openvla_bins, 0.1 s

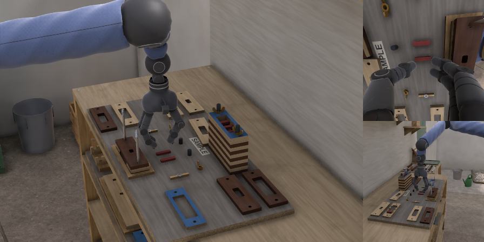R -64 57 1935, 3 88 48, -98 13 -18, 34, tips 0 -29 176, 15 28 178, -15 27 178. Base. Camera 1025, -3 -88 -47

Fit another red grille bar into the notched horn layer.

128 128 128 128 128 127 57 128 128 128 128 128 128 128 128 128 128 128 128
